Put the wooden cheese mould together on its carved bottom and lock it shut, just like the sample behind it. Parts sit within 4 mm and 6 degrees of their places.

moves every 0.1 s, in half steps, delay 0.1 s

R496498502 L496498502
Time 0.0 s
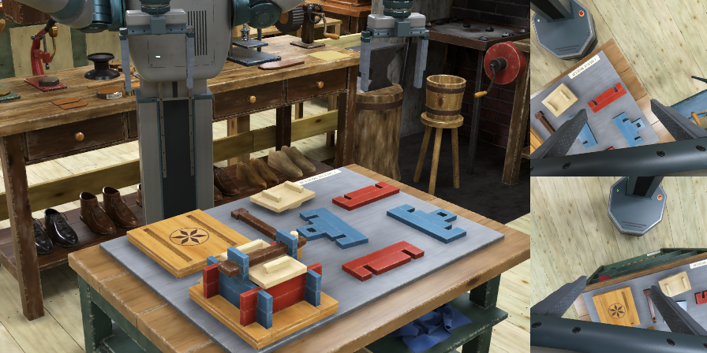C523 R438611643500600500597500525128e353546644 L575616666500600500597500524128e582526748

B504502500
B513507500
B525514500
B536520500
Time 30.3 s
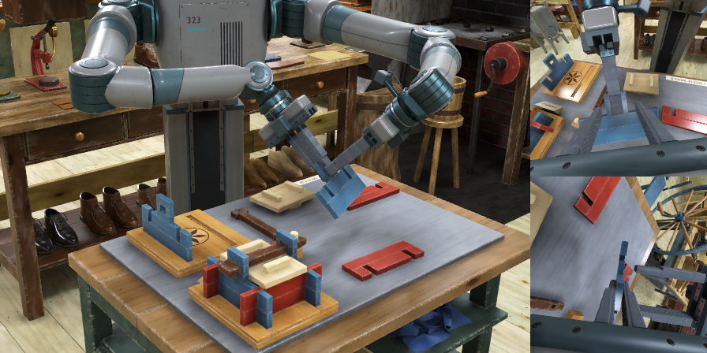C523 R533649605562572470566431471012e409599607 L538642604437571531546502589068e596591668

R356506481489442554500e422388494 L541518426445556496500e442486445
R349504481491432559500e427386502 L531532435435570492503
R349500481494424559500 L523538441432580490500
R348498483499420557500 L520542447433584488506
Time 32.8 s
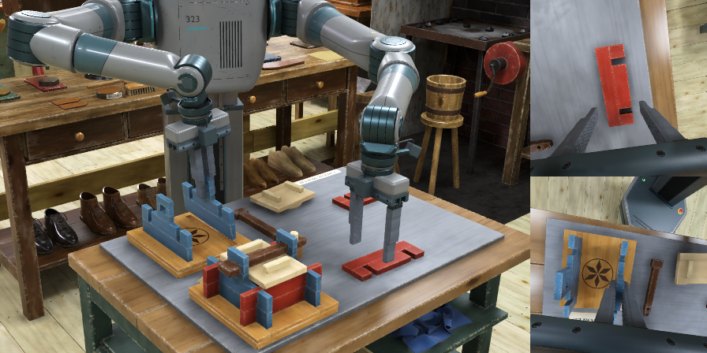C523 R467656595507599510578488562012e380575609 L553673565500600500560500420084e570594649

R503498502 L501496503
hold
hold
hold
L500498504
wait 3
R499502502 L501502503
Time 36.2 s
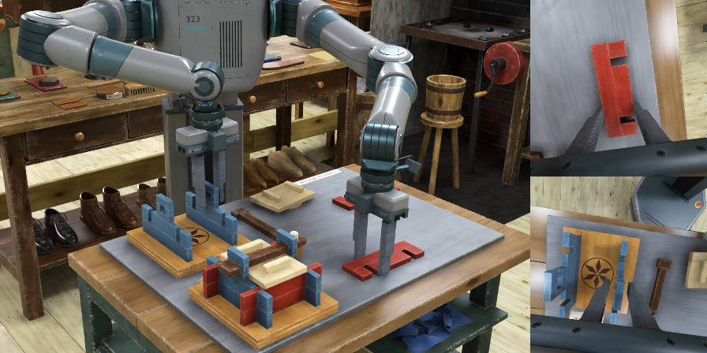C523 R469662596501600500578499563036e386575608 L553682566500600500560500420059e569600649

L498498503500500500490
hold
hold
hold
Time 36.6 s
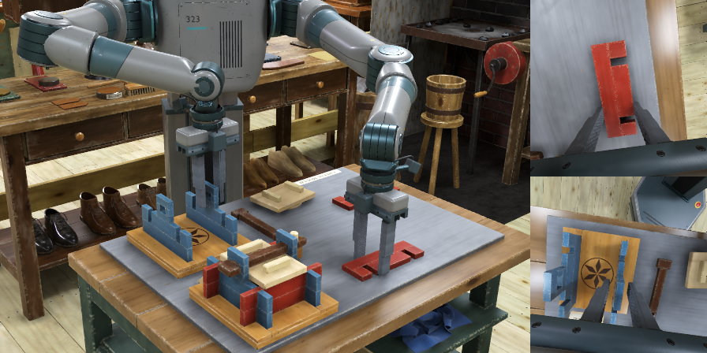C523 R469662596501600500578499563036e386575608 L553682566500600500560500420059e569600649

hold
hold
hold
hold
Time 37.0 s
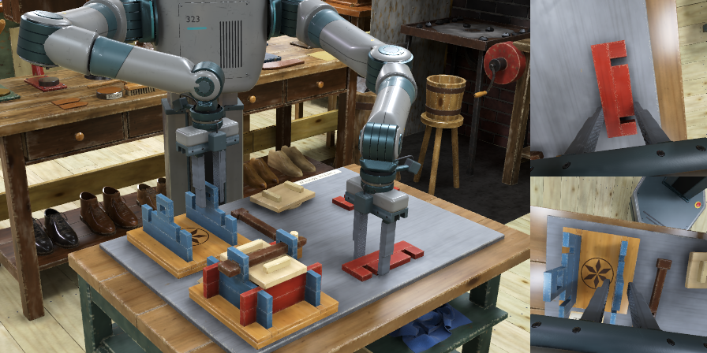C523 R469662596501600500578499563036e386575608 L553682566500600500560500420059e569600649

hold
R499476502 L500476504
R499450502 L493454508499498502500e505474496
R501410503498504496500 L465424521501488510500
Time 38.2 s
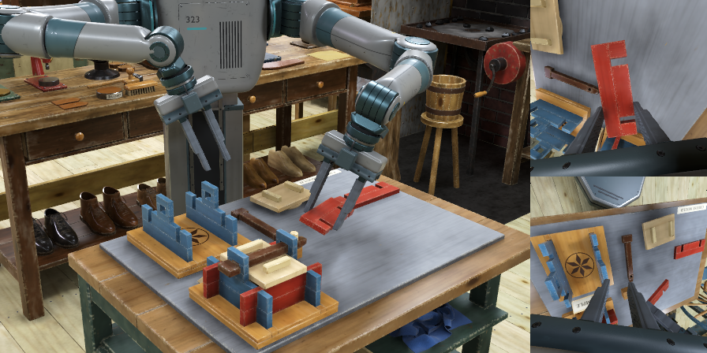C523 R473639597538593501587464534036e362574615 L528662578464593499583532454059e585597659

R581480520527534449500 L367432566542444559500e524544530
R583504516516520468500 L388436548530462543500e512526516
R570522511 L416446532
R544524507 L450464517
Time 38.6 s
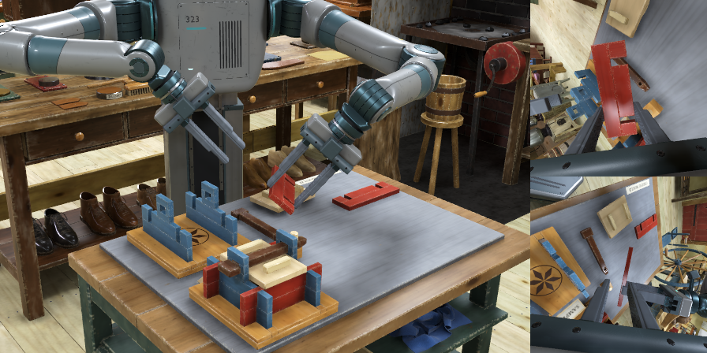C523 R484635599568573501573432503036e355583617 L505652589433575499575566496059e591603665

L472478509
hold
R502500504
hold
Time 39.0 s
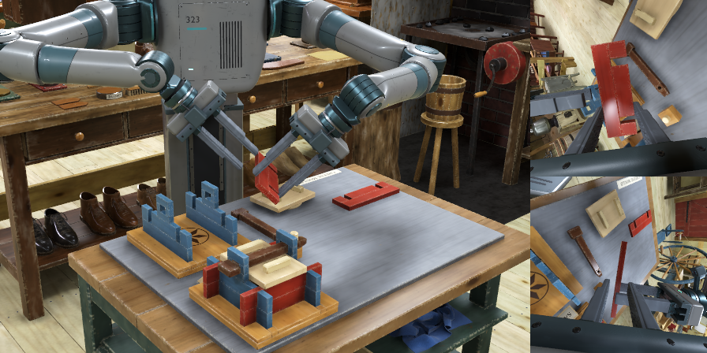C523 R490638600571571501571429501036e359586616 L499648591430571499571570501059e591603665

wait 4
L502500501
hold
hold
L499498502
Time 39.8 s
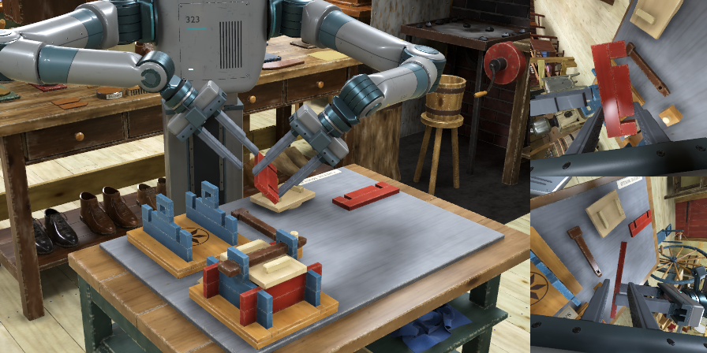C523 R490638600571571501571429501036e359586616 L499648591430571499571570501059e591603665

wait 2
R512510503
R525524501500500500497
R543542502e545522482
R552550502500500500493e553528480
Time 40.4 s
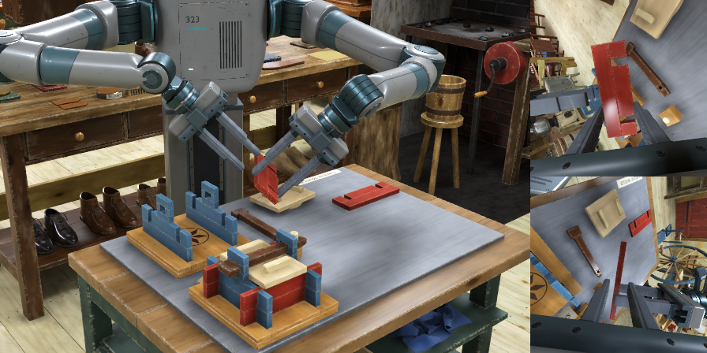C523 R491639600571571501571429501033e360586615 L499648591430571499571570501059e590603664

R549548503e552526482 L501498503
R539540504e543522486
R524524502e528514491
R512510503
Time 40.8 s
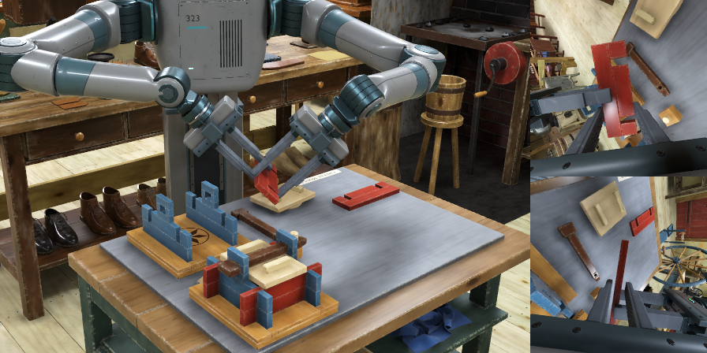C523 R499647600571571501571429501026e367590612 L499648591430571499571570501059e590603665

hold
R501498503500500500474
hold
hold
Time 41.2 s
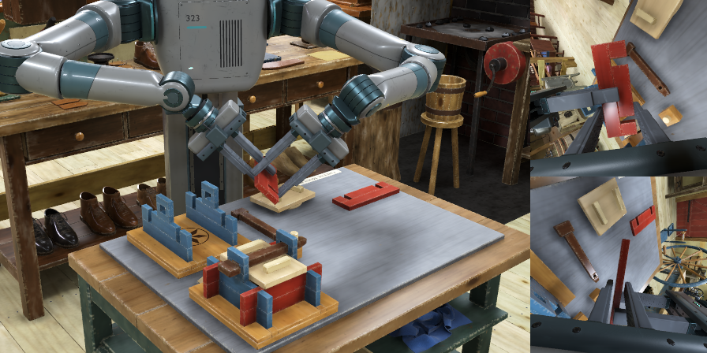C523 R500648600570571501571429501011e369590612 L499648591430571499571570501059e590603665

hold
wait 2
L499498502500500500521
hold
hold
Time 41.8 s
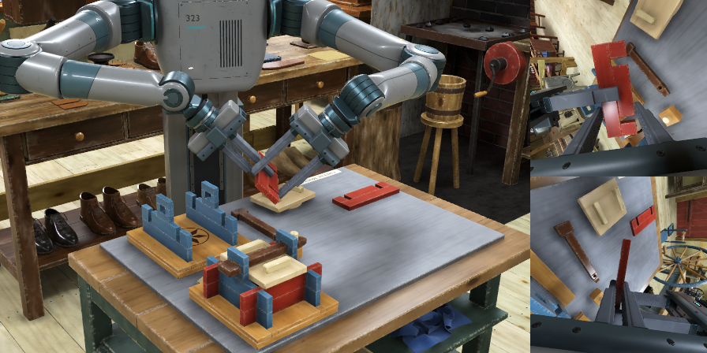C523 R500648600571571501571429501011e369590612 L499648591429571499571571501078e590603665

hold
L507490504
L521478503
R491498499 L545454503
R476498493502502501500 L571428505
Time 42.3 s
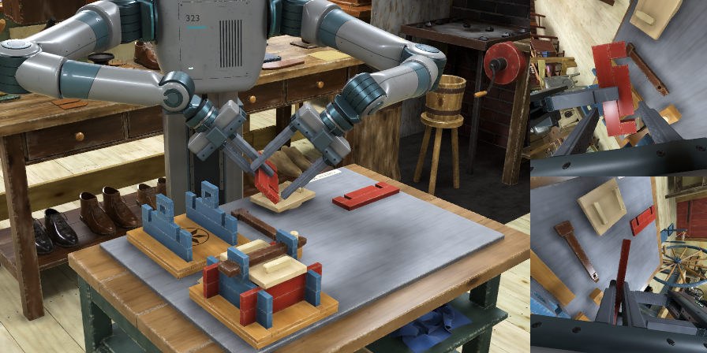C523 R500648600571571501571429501011e369590612 L501646591429571499571571501080e591602665

R458492480511512513500 L593430524494506494500
R442480468525526533500 L606458557487514483500
R432468458535542551500 L607502590479528469500
R427464455540552563500 L606538613471538458500e569476577
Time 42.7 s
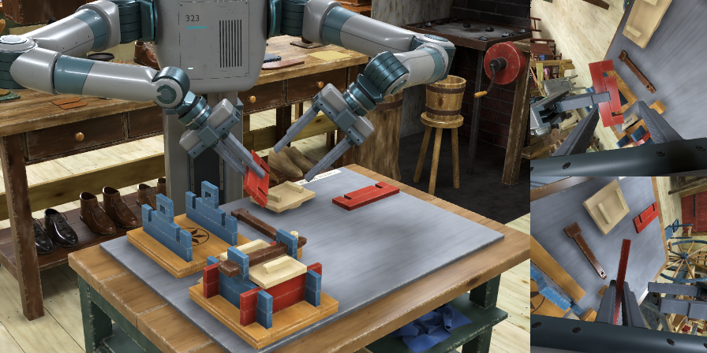C523 R494647596564576501576436491011e367588612 L514638595433574499574567496080e597597670

R423470453539560569500e572396484 L600562623469548450503e562476573
R416482449533564570500e582404486 L595572627469556445500e557480573
R414498445528568572500e590418488 L592576628472560444500e547482567
R412514444523570571500e599438488 L592574628476562442500
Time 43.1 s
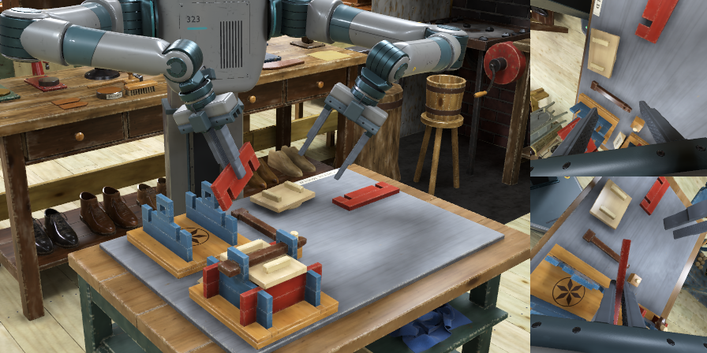C523 R483643589535593504584470456011e376574610 L530647613454589499584544467083e608594682

R416528446516566567500 L593574626480564442500
R421540449510558559500 L593574626485564443500
R436546458503542546500 L590574624491560448500
R458548473500526528500 L583578620496550456500
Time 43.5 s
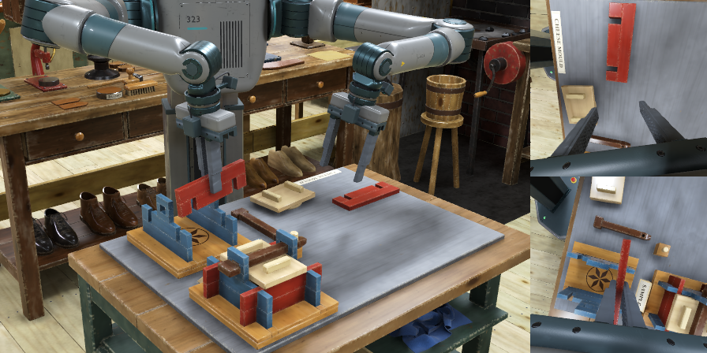C523 R470648580503600507569502428011e389566609 L544659632482598499576513436083e614592693

R476538486 L567578599499536467500
R489524496 L545572570500522479500
L523554539
R497504501
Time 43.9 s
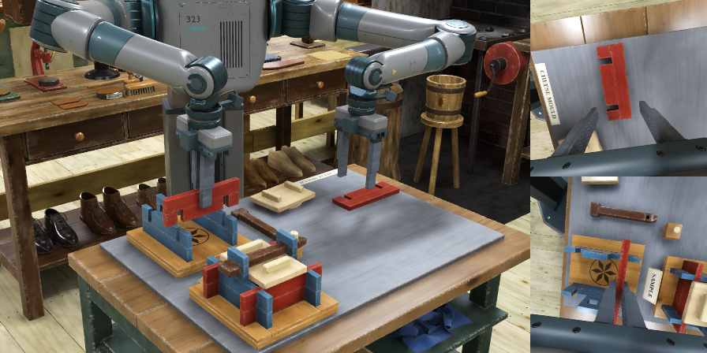C523 R466654578495600506563508423011e394567608 L555671646499600500563500423083e618594702

hold
hold
hold
hold
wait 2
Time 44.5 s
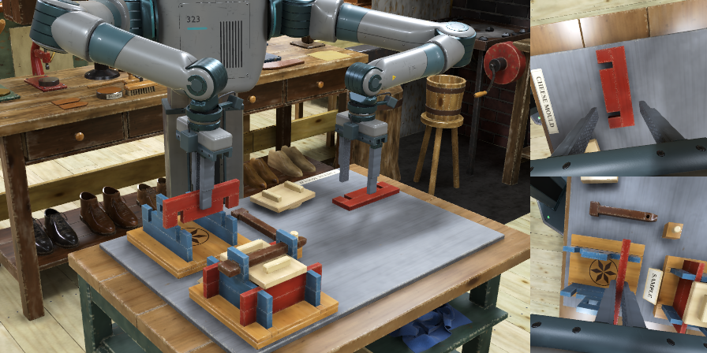C523 R466654577495600506563508423011e394568608 L555673648500600500562500422083e619596703

R497498501 L496498500
hold
R496498502
R496498502
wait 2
R497498501
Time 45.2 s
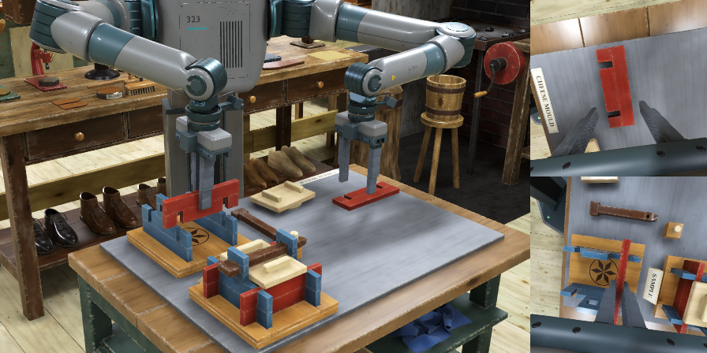C523 R466654577495600506563508423011e394568608 L555673647500600500562500422083e618596703

R498502499 L496500502
R498508499 L496502502
R498512499 L497506501
R500514500 L499506502
R499514502 L499506502
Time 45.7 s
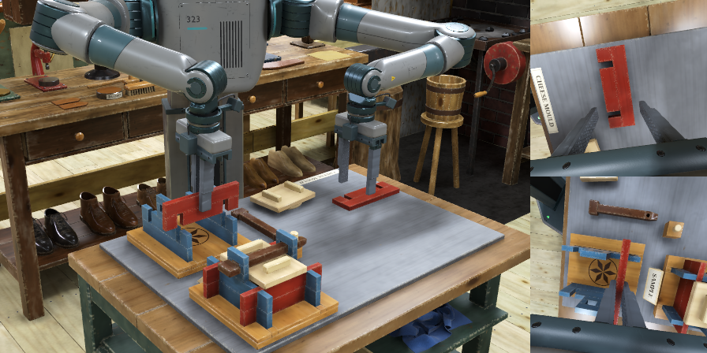C523 R466656577495600506563508423011e394568608 L555674648500600500562500422083e618596703

R499514502 L499506502
R496514502 L499506502
R496514502 L497506501
R497514501 L497506501
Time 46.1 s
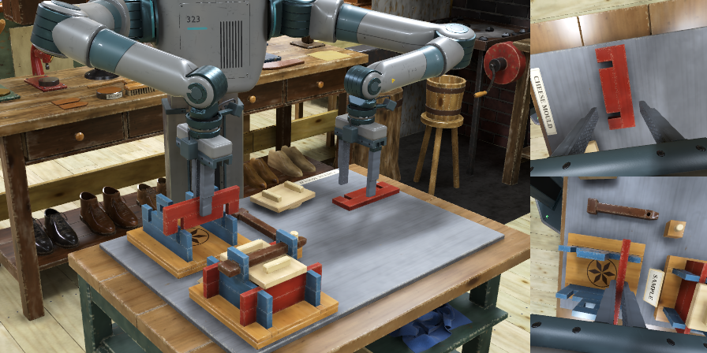C523 R466658577495600506563508423011e394570607 L555675648500600500562500422083e618597703

R497514501 L497504501
R497514501 L499504502
R498514503 L499504502
R498514503 L499506502
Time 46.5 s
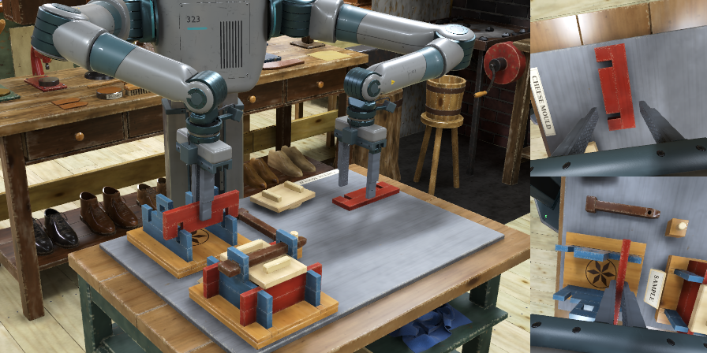C523 R466661577495600506563508423011e394571607 L555677647500600500562500422083e618598703

R499514502 L499506502
R499512502 L497506501
R500510500 L497506501
R501506498
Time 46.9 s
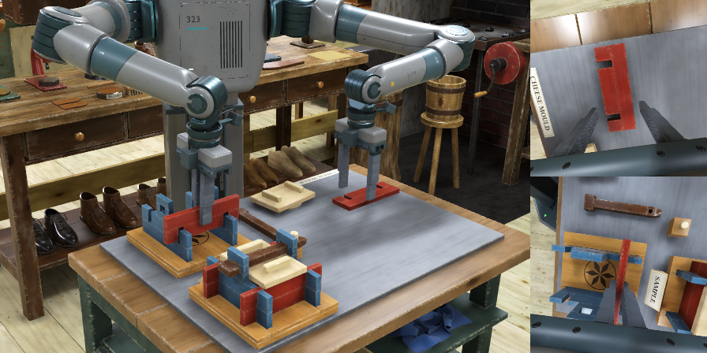C523 R466663577495600506563508423011e395573607 L555678647500600500562500422083e618598703

R502504497498500499500 L499504502
R501506498497500498500 L499504502
R500508500495500497500 L499506502
R497512501494500494500
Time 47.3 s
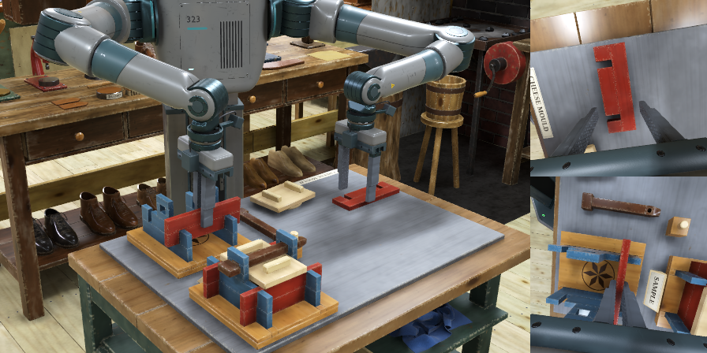C523 R467664576495600505563507422011e395574607 L555679647500600500562500422083e618599703

R497514501494500494500 L497506501
R497516501494500494500 L498506499
R497514501494500494500 L497506501
R498514503 L499506502
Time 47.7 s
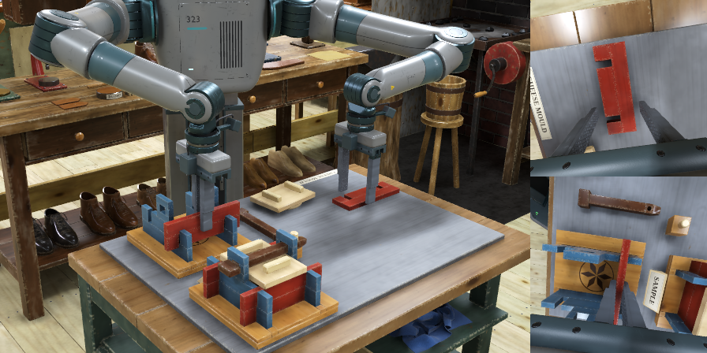C523 R467667576498600502563503422011e393574607 L555680647500600500562500422083e618599703

R498512503e500502500 L499504502
R498514503498500499500e503506499 L499506502
R499512502498500499500e503508499 L497506501
R496514502498500499500e503508499 L497506501
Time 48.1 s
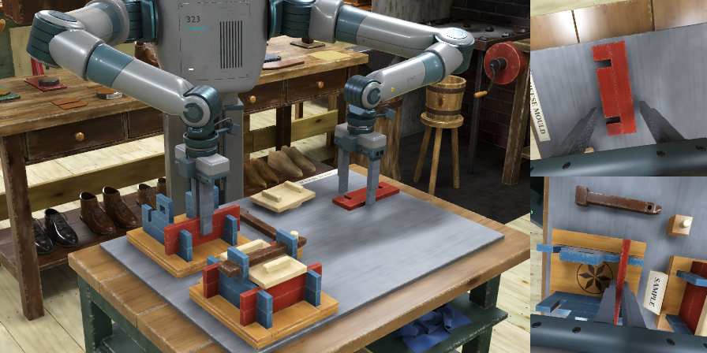C523 R467669576500600501563501422011e392575607 L555681647500600500562500422083e618600703

R497514501e503512499 L497506501e499500495
R497510501
hold
hold
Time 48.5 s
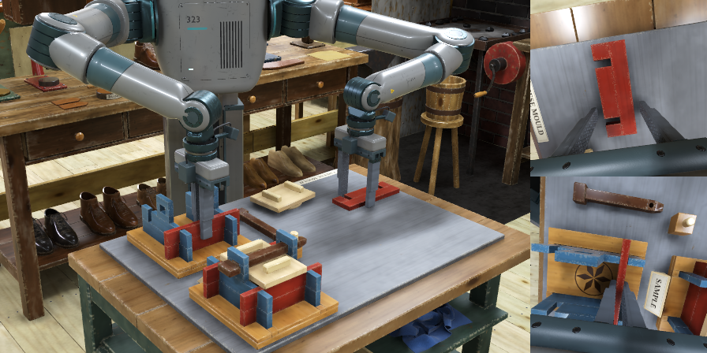C523 R467671576500600500563500422011e392576607 L555682647500600500562500422083e618600703

hold
R498498503500500500525 L499498502500500500460
L499498502500500500460
L499498502500500500460
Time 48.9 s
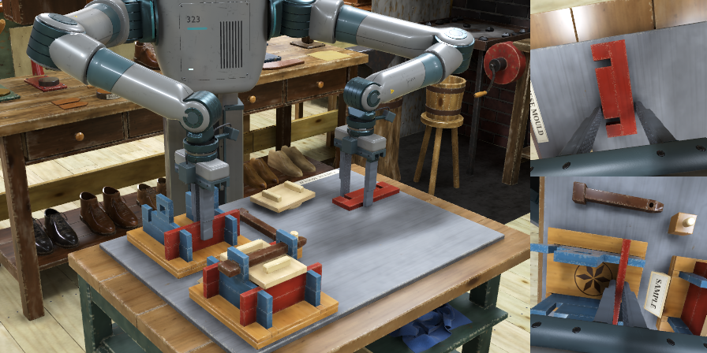C523 R467671576500600500563500422013e392576607 L555682647500600500562500422068e618600703

L498498503500500500490
L498498503500500500490
L498498503500500500490
hold
L497498501
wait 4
R497482501 L497478501
R497462501 L493454500499504502500
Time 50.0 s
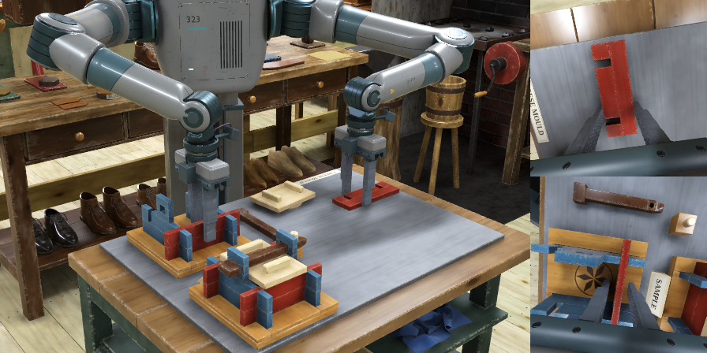C523 R467671577500600500563500422036e392576607 L555682647500600500562500422059e618600703

R499428502499496497500 L474430497496520507500
R501400505500490493500 L451418492494540515500
R511386518501474482500 L435424488490564522500
R520382533504458470500 L430438485486580529500
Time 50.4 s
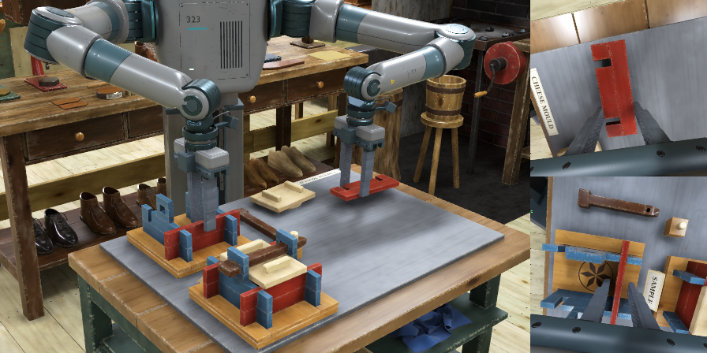C523 R467663577501600500564500423036e390572608 L552674647497600499556501417059e618597703

R529392549504444461500e431482515 L432454486479590532500
R537402563501438454500 L432462486474594533500
R546418580498434452500 L432464486467596532500e506502517
R552432590494434450500 L432466486461596531500e506504517
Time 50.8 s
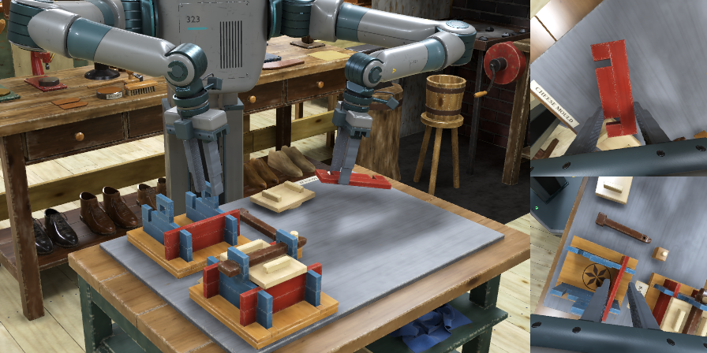C523 R471646582518598504580488441036e380568610 L542666644480598495515498401059e619595704

R554446598490436450500 L432466486456594528500
R556456602486438448500 L432468486453592528500
R557462605483440446500 L432468486447590527500
R558468608478440446500 L432466486444588525500
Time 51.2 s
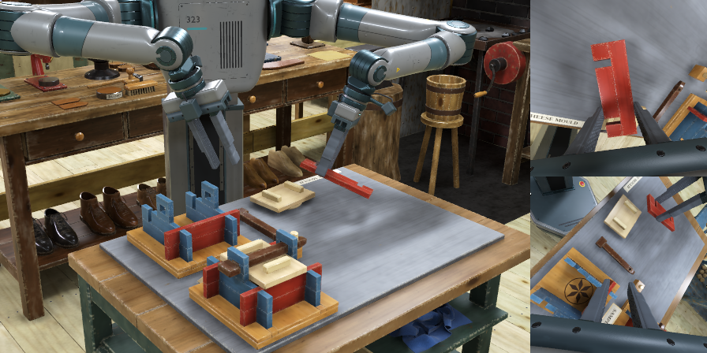C523 R479637596540591509589463472036e370572612 L532661642461592490468476408059e620596707

R562472608477444445500e464558509 L432464486439584525500
R564478609475448448500 L432462486436582523500e499524506
R572496602479460457500 L426458484434576522500e497526501
R576512593485474470500 L422452482435568520500e491522488
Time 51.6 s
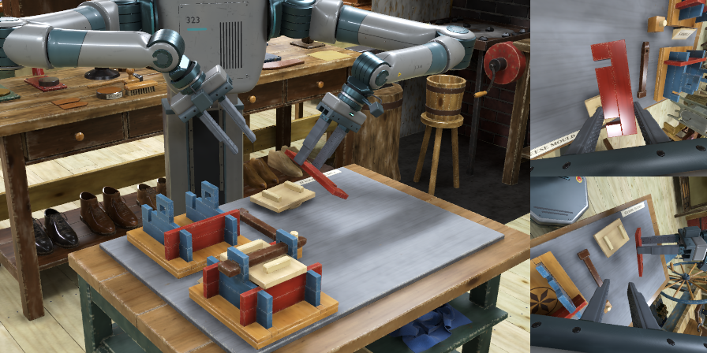C523 R489633612561578515578438504036e364580614 L521657640444582486437447443059e620600709

R567526567 L426452484452548514500
R553530545 L438456487472528509500
R531522523 L458468492
R515514511 L477480496
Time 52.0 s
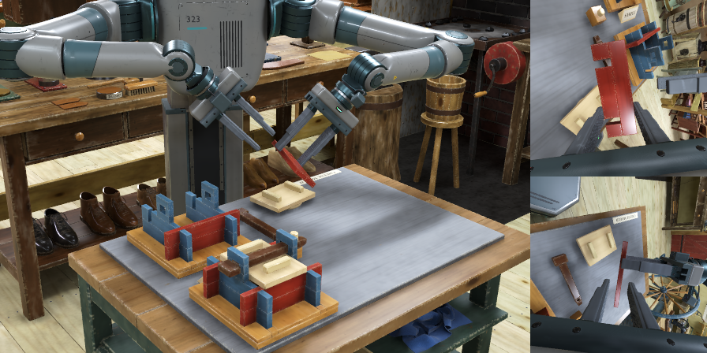C523 R500636624568571517569430517036e369584612 L511650637432572483431430480059e619602706

L488490500
hold
hold
R499498502
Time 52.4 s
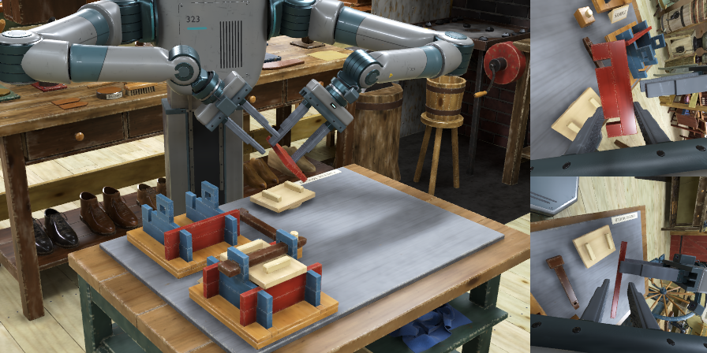C523 R502638625569571517569429517036e371586611 L508648636432571483431429483059e618602704

R501500503
R509510505
R521522508500500500496
R537538512
R548548514500500500494
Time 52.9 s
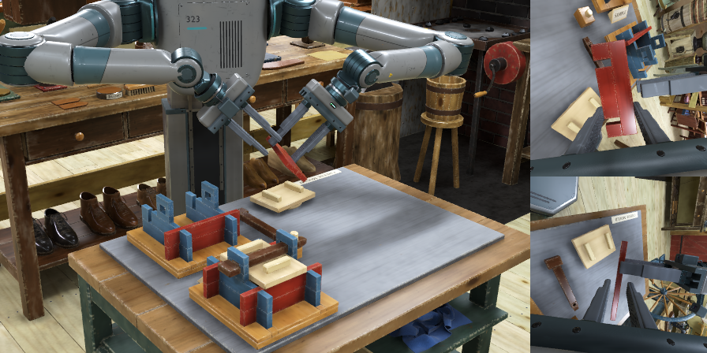C523 R503640625568571517569429517032e372586611 L508648636432571483431429482059e618602704

R545548515
R537538512
R523522509
R510510506
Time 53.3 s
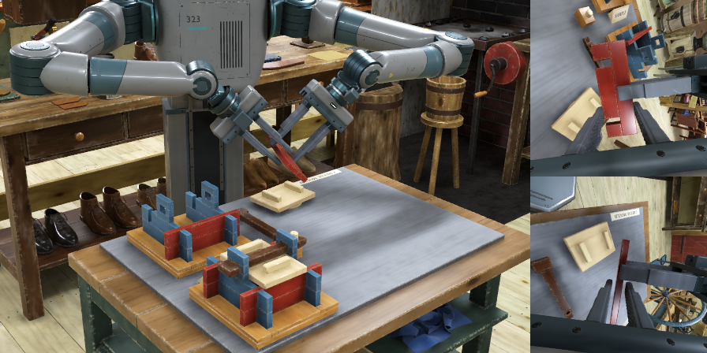C523 R510647627568571517569430517026e379591609 L508648636432571483431429482059e618602704

hold
R499500502501500498474
hold
hold
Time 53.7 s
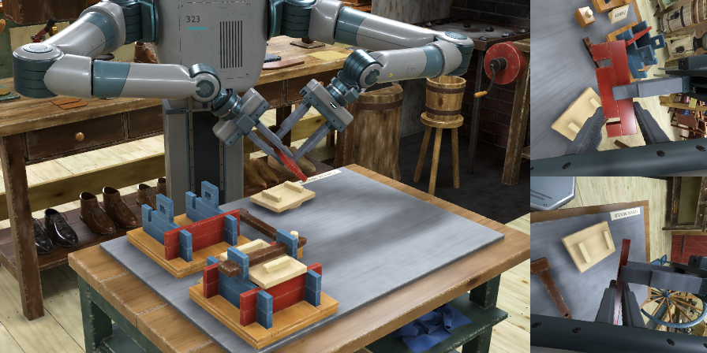C523 R511648627568571517569429517011e381592609 L508648636432571483431430482059e618602704

hold
hold
L499498502497500501500
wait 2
R498498503
hold
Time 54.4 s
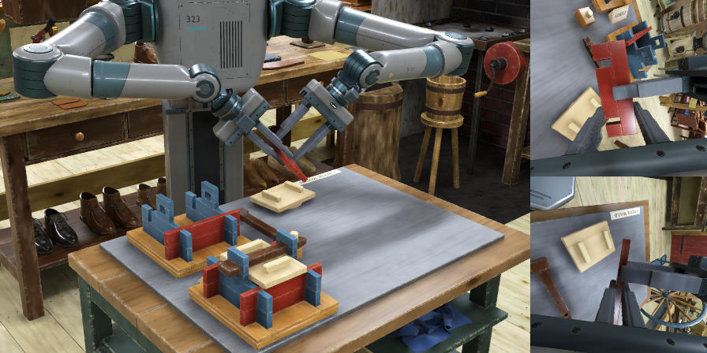C523 R511648627569571517569429517011e381592609 L508648636432571483431429483059e618602704

hold
L496498502500500500521
hold
R499496502500500500500
hold
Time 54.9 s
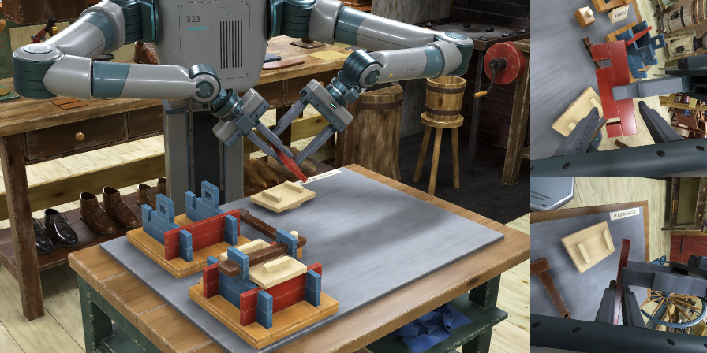C523 R511648628569570518568429517011e381592609 L508648636432571483431429482080e618602704

L501496503
L511484504
R495500501 L527468509
R481502496 L552442514
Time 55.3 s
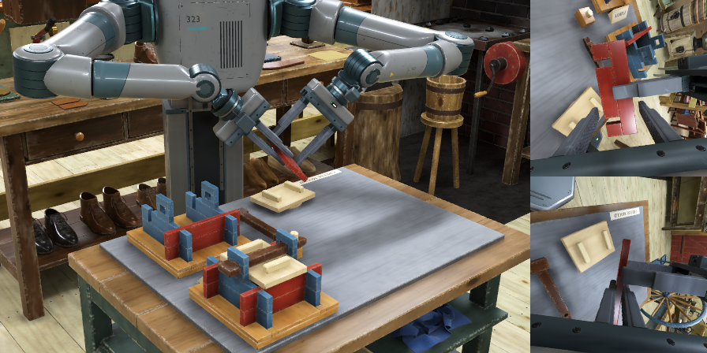C523 R511648627569571518569429517011e381592609 L509647636432571483431429482080e618602704

R462498489502504504500 L569428521502498497507
R433468475511514518500 L553462528516488481500
R407430462519528534500 L520510533528478463512e487458455
R385400451528544551500 L487556530540466447500e461462392
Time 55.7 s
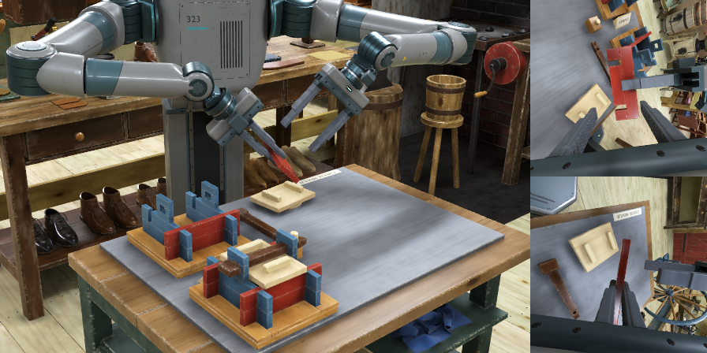C523 R506646625566573517572432513011e377591609 L518639640435574483429433478099e621597711

R369388442533558563500 L473576523543458437512
R356398437531566569500e481354521 L471582518540452431500
R343418432528572572500e480370526 L472582516535448428507
R333460428522576573500e482392527 L472586516530448429500
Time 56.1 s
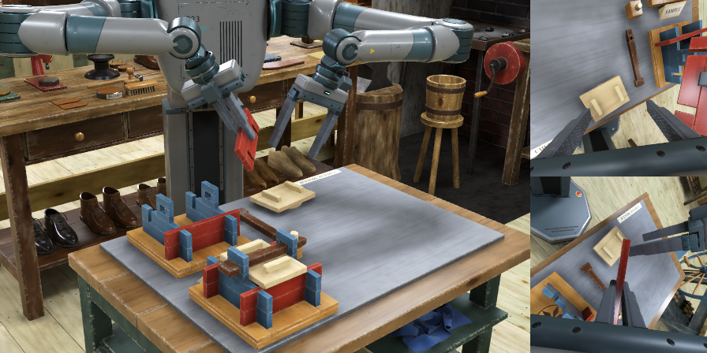C523 R486631616545588514588458480011e372572612 L514651643464593492420466450118e614592693

R329502428516580572500 L472586516522452434500
R340556432507582571500 L477580512514466452500
R361598440500580567500 L485566510
R393618454497566554500 L494544506
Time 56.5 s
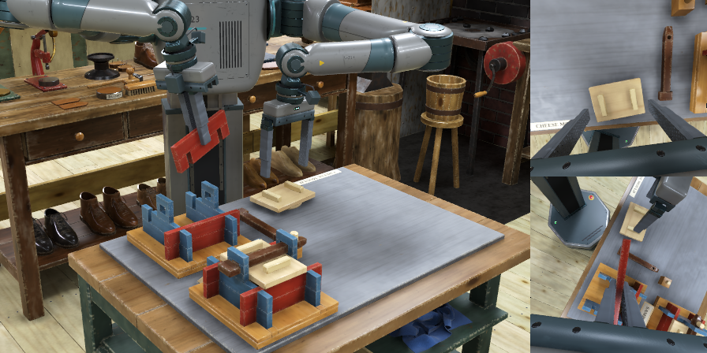C523 R462632605515598509581493441011e369558615 L510664645497600500429498430118e596591668

R422620466496546539500 L500524504
R451602481496528523500e520532486
R471578490e513530489
R486546496
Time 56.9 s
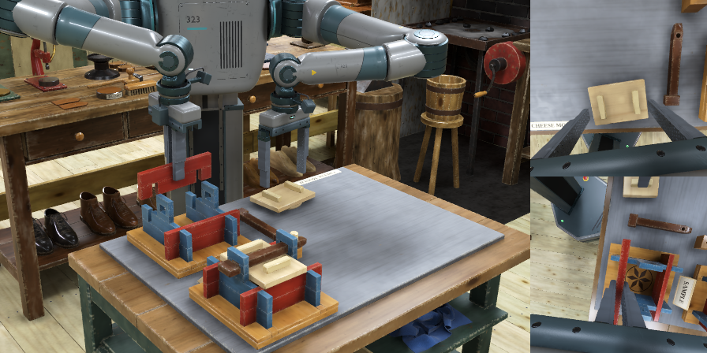C523 R450650599496600507563508423011e371561614 L510668645500600500430500429118e592593664

hold
hold
hold
R499500502
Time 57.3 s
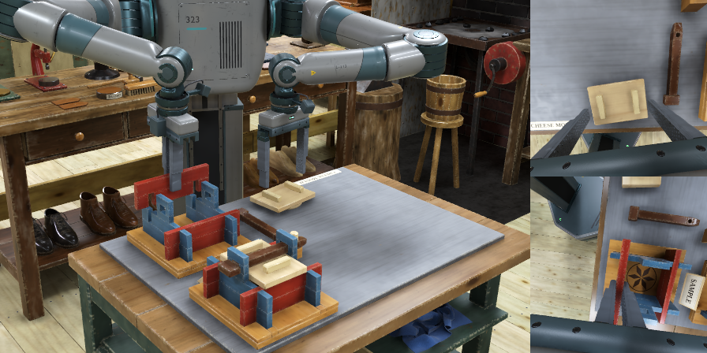C523 R449654599495600506562508422011e372563613 L510668645500600500430500429118e592594664

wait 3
R501498503
R503498502 L501498503
hold
hold
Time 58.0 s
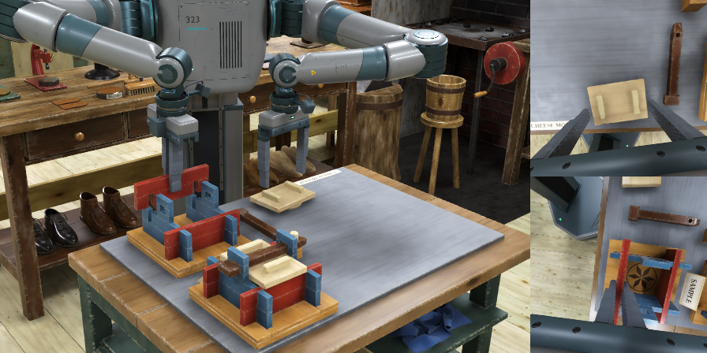C523 R449654599495600506562508422011e372563613 L510668645500600500430500429118e592594664

L501500503
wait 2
R499500502
R499504502 L501502503
R497508501 L499504502
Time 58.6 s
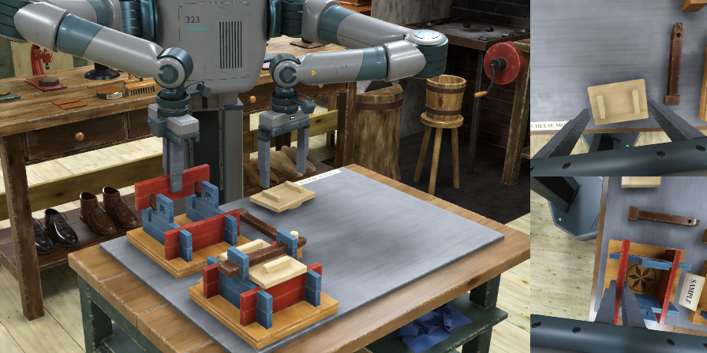C523 R449654599495600506562508422011e372563613 L510668646500600500430500429118e592594664

R499512502 L499506502
R499512502 L499506502
R499514502 L499506502
R499514502 L501506503
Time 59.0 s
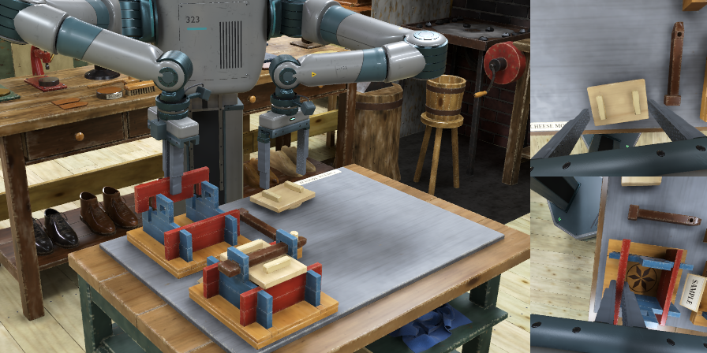C523 R449656599495600506562508422011e372565613 L510669646500600500430500429118e592594664

R499514502 L501506503
R501514503 L502506501
R501514503 L500506500
R501514503 L500506500
